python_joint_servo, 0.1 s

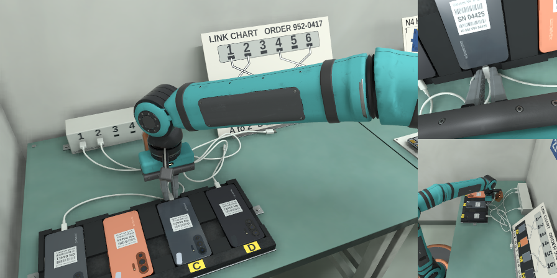R joints -48 5 106 2 70 45, 472 472 849, -4 0 -100, -5 100 1, 11. Camera -71 547 1433, 75 -23 -62, -30 -96 0
arm.servo_j([-0.845, 0.091, 1.845, 0.030, 1.225, 0.781])
arm.gripper.move(0.011)

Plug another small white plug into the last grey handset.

arm.servo_j([-0.848, 0.090, 1.846, 0.036, 1.232, 0.780])
arm.gripper.move(0.000)
